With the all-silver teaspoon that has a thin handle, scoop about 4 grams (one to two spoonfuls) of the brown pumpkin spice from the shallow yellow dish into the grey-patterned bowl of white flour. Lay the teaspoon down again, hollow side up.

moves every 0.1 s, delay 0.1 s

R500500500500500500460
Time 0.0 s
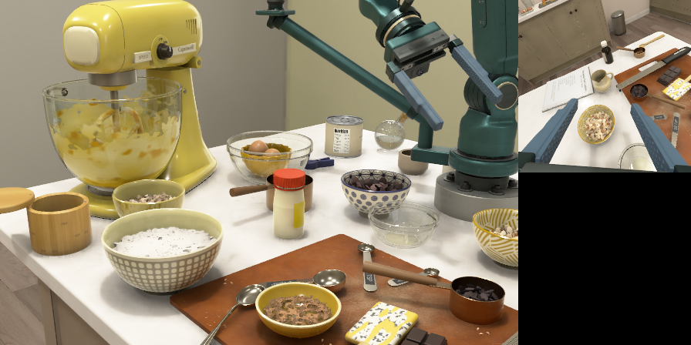C519 R566542436541557429409534475080

R496502500502501500460
R490506500506503501460
R476512499512508502486
R460518498518513504500
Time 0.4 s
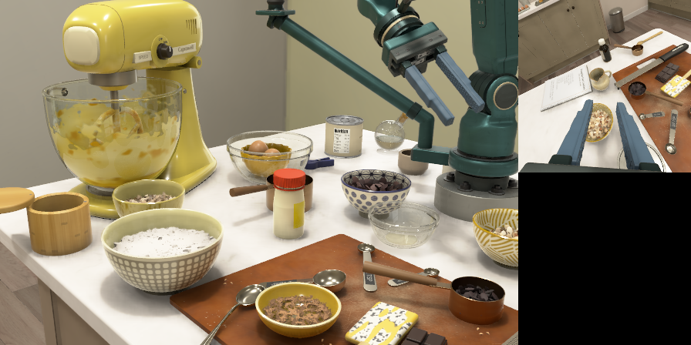C519 R564543436540560431409535478030

R442522494522520507500
R426521489523525511500
R417517481519529514500
R413511473514530515500
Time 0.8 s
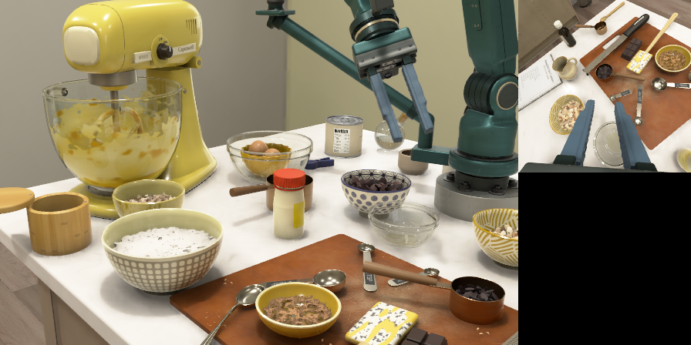C519 R544550434519579442405529507030

R414506464507529516500
R418503456501527517500
R423504449496524517500
R429509444493521516500
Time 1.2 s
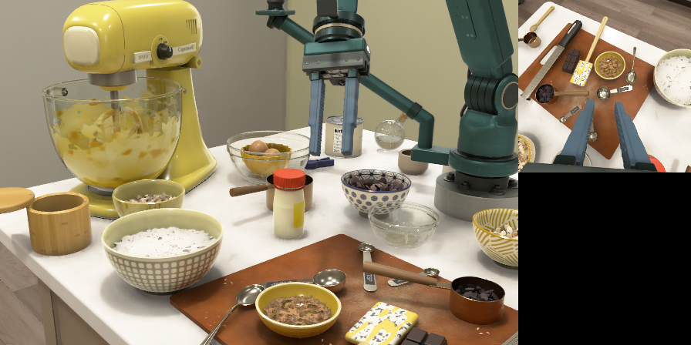C519 R516553422487584448409510540030

R437519443491516514500
R447533446491511513500
R460545456493506509500
R474552469
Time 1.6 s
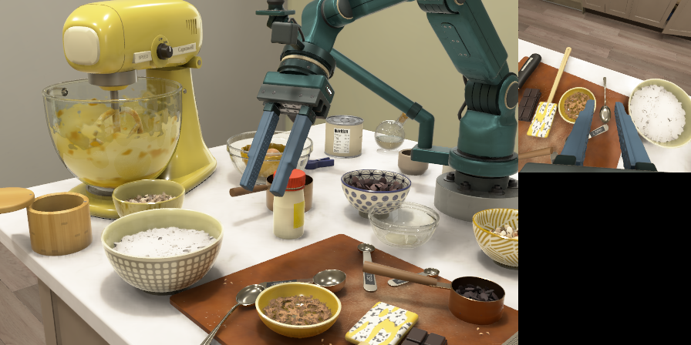C519 R495560403465576445417501555030

R486548482499501502500
R494537490500500500500
R498523496
hold
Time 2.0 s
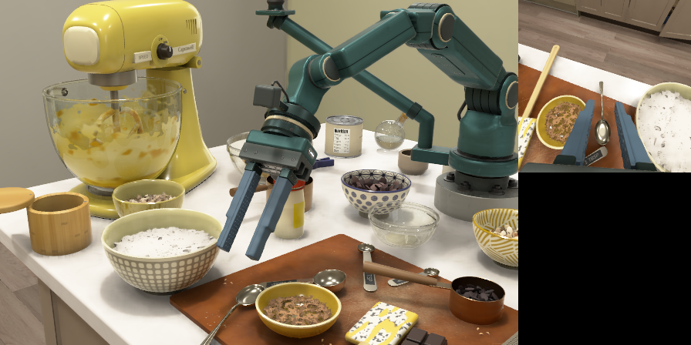C519 R490574397462574445417500556030

R500504500
hold
hold
R500501499500500500492
R498504496
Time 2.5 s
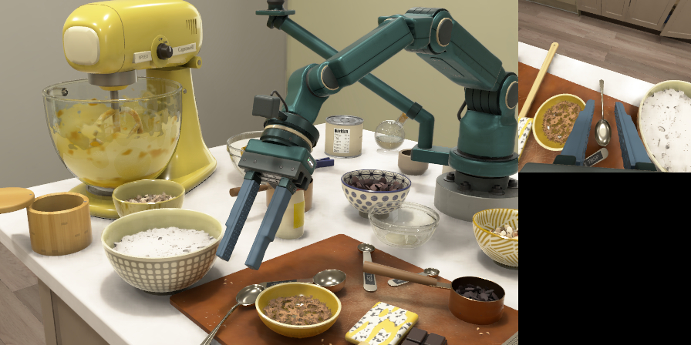C519 R490577397462574444417500556030

R495509492499500501500
R490516486
R487521481498500502500
R488524482
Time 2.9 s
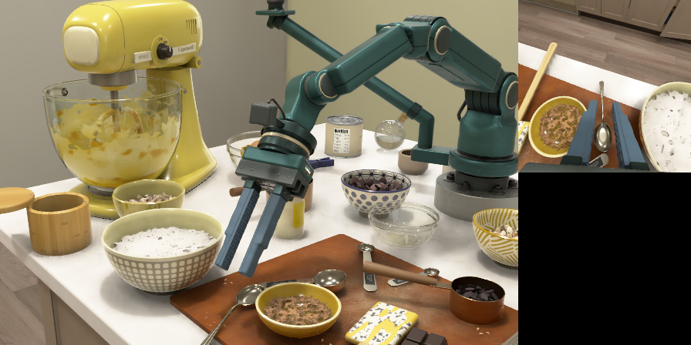C519 R488580394462574444417500556022

R490524485498500501500
R493521490
R496518494
R498514497
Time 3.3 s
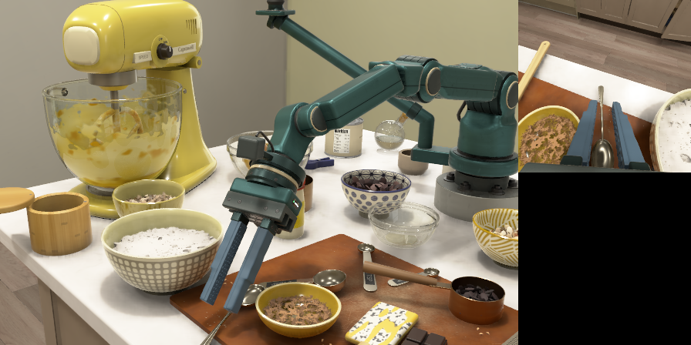C519 R485588389461572443417500556022

R499510499
hold
R500503500
hold
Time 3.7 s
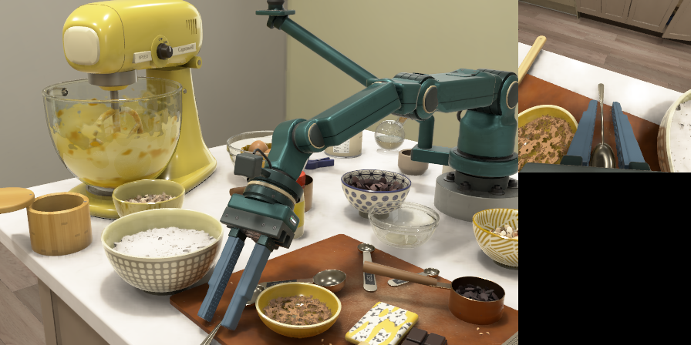C519 R484592388461572442417500556022

hold
hold
R500500500500500500478
hold
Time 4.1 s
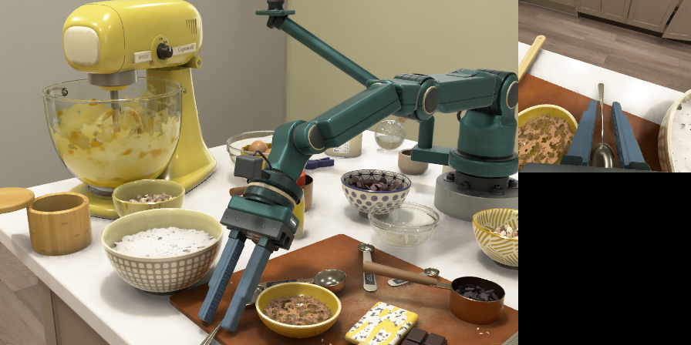C519 R484592388461572442417500556022

hold
R500500500
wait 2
R500496500
R500491500500500501500
R500481499498500502500
